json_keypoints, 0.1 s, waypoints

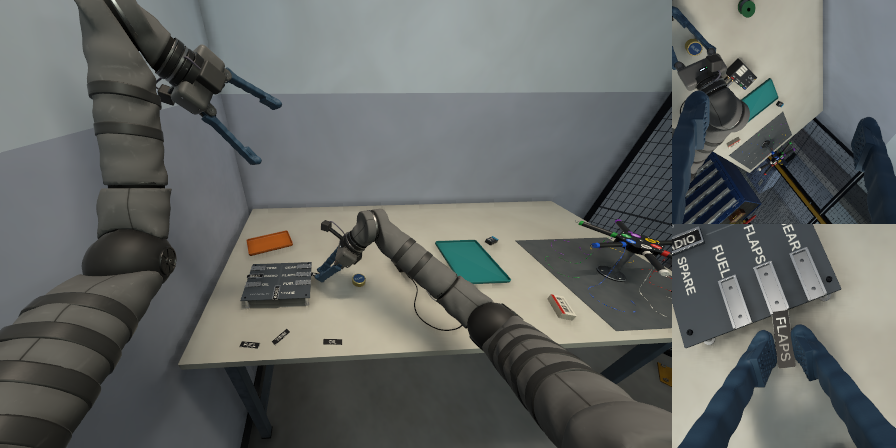R 638 -73 49, 21 54 -82, 94 -35 1, 14. L 659 34 481, 34 -65 -68, 63 -39 68, 124. Camera 107 -17 596, 82 -16 -56, -19 -98 0
{"right": {"points": [612.5, -137.7, 146.7, 621.6, -67.5, 48.4, 653.7, -79.3, 48.8]}, "left": {"points": [618.2, 111.8, 563.1, 704.1, 6.4, 529.9, 614.0, 62.0, 432.4]}}

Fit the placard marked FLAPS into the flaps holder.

{"right": {"points": [634.7, -137.0, 148.0, 630.3, -66.5, 49.6, 662.5, -71.4, 50.1]}, "left": {"points": [619.6, 112.2, 562.3, 705.4, 6.9, 528.7, 614.3, 62.1, 431.7]}}
